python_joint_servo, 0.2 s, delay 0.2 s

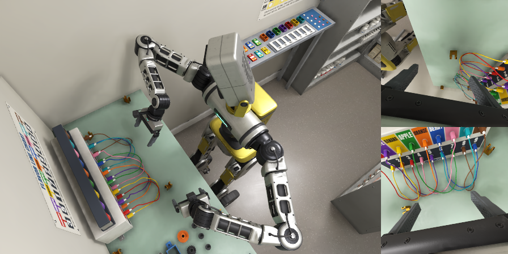R joints 116 58 -108 138 -108 77 -98, 396 -190 222, 50 0 -87, 0 -100 0, 110. L joints 83 63 -81 113 -64 72 -54, 381 153 198, -11 -57 -82, 98 -18 0, 110. Torso joints 461. Base. Camera 562 346 1277, -31 -37 -88, -83 56 5
right.servo_j([2.021, 1.013, -1.889, 2.410, -1.884, 1.350, -1.706])
right.gripper.move(0.110)
left.servo_j([1.449, 1.097, -1.413, 1.975, -1.117, 1.256, -0.944])
left.gripper.move(0.110)
torso.move(0.461)
base.move(0.000, 0.000, 0.000)

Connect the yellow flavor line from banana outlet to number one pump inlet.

left.servo_j([1.517, 0.917, -1.445, 1.868, -1.211, 1.415, -0.994])
left.gripper.move(0.094)
